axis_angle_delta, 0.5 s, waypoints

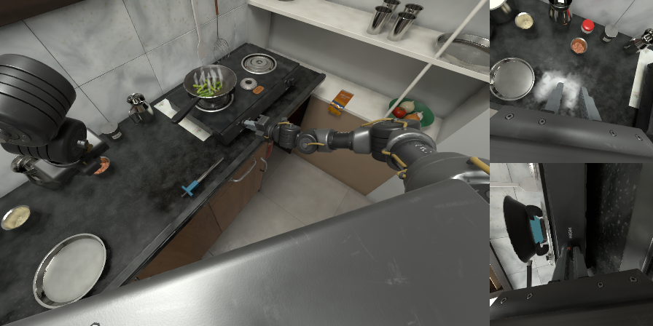R 670 -204 64, 79 52 -33, -18 -32 -93, 9. L 464 277 276, 38 33 -86, 65 -76 0, 31. Base. Head -17 58. Camera 117 -21 681, 51 -15 -85, -29 -96 0

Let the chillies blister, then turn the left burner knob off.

right position: -0.1 0.1 0.1; rotation: -0.42 -0.28 0.86 0.3; gripper: 0.7
left position: 0.0 0.0 0.0
base: 0.0 0.0 0.0
